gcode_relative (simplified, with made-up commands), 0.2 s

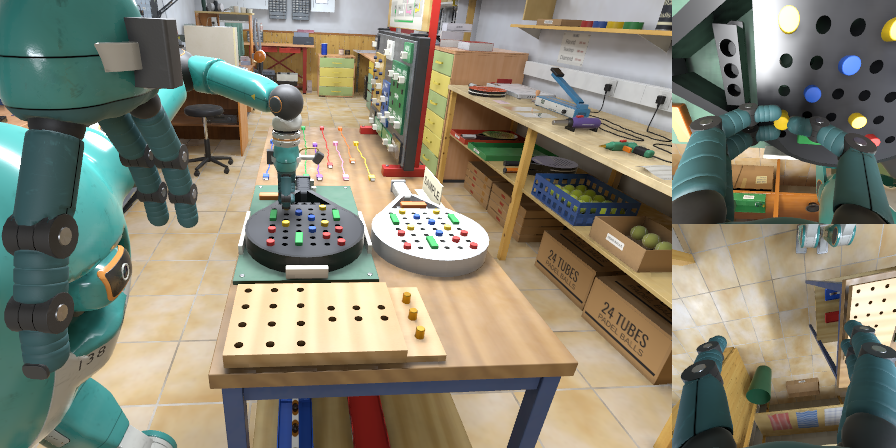R 353 -262 309, 0 0 -100, 0 100 0, 126, tips 0 -75 146, 12 74 147, -12 74 147. L 350 412 48, -1 1 -100, 13 -99 -1, 6, tips 0 12 129, 12 -11 131, -12 -11 131. Base. Camera 485 -477 445, -2 90 -44, 100 4 4

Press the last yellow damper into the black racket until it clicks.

T2 G91 G1 X0.2 Y0.4 Z-4.7 A0.0 B0.0 C0.0 S0.0
T2 M100 (middle) 0.0 0.0 -1.0
